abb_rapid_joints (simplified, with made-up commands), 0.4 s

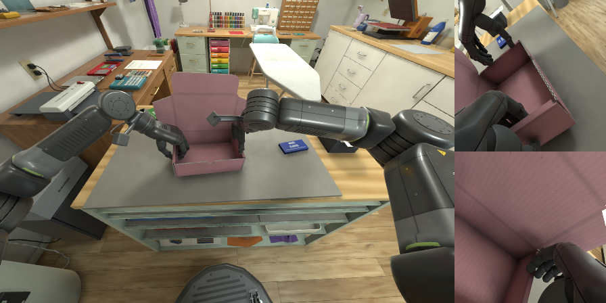R joints 100 40 -85 114 57 -85 74, 528 -120 93, 0 -1 -100, 100 -1 0, 60, tips 13 8 124, 21 83 126, 3 83 126, -13 83 122, -28 85 110. L joints 81 36 -63 91 96 -79 -37, 518 102 62, 0 6 -100, -6 100 6, 8, tips 15 -38 122, 20 -61 124, 4 -61 124, -12 -62 121, -27 -65 109. Torso joints 187. Base. Head -9 39. Camera 156 -13 468, 66 -12 -74, -16 -99 3
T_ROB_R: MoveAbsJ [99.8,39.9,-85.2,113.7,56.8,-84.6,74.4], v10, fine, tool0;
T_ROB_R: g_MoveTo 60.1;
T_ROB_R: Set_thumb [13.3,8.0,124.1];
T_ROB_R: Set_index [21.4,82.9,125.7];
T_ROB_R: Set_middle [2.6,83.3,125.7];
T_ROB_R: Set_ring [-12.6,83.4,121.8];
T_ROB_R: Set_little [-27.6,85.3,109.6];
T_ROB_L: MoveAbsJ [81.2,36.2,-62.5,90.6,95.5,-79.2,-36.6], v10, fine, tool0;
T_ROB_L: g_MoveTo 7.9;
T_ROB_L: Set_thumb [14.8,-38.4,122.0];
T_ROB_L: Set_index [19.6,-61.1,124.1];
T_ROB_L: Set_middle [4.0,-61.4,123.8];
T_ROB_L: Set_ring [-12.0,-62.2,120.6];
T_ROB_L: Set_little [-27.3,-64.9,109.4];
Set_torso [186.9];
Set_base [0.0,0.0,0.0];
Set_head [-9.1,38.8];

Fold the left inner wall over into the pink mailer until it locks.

T_ROB_R: MoveAbsJ [99.4,39.9,-85.5,114.0,56.4,-84.0,74.4], v10, fine, tool0;
T_ROB_R: g_MoveTo 54.2;
T_ROB_R: Set_thumb [15.9,13.9,124.1];
T_ROB_R: Set_index [21.4,83.0,125.7];
T_ROB_R: Set_middle [4.3,83.2,125.0];
T_ROB_R: Set_ring [-11.8,83.6,121.7];
T_ROB_R: Set_little [-27.5,85.7,109.5];
T_ROB_L: MoveAbsJ [86.0,38.7,-62.4,97.4,90.2,-77.3,-15.2], v150, fine, tool0;
T_ROB_L: g_MoveTo 32.7;
T_ROB_L: Set_thumb [15.0,-20.9,123.5];
T_ROB_L: Set_index [20.6,-76.0,125.1];
T_ROB_L: Set_middle [4.0,-78.9,125.0];
T_ROB_L: Set_ring [-12.1,-75.4,120.8];
T_ROB_L: Set_little [-28.3,-74.9,109.4];
